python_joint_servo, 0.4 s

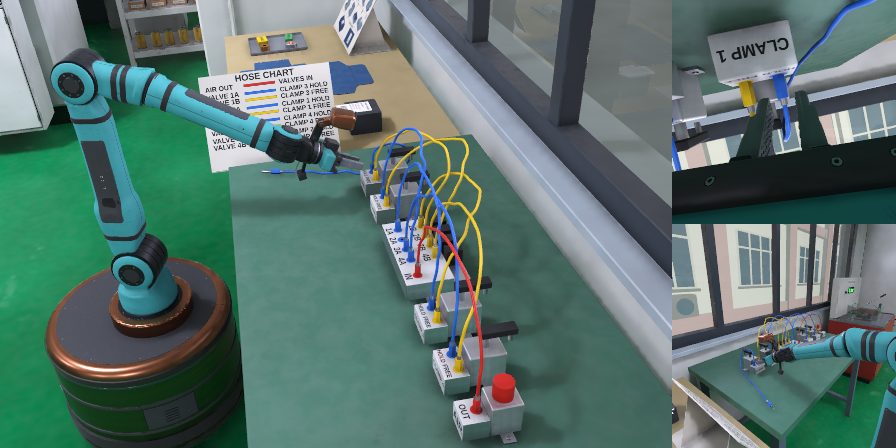R joints -13 -6 122 80 23 -91, 697 234 84, 69 55 -46, -62 79 1, 23. Base. Camera 1271 -1344 1001, -32 77 -55, 94 34 -7
arm.servo_j([-0.225, -0.113, 2.132, 1.400, 0.400, -1.588])
arm.gripper.move(0.023)
base.move(0.000, 0.000, 0.000)

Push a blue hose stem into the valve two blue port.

arm.servo_j([-0.186, -0.219, 2.086, 0.746, 0.710, -0.904])
arm.gripper.move(0.026)
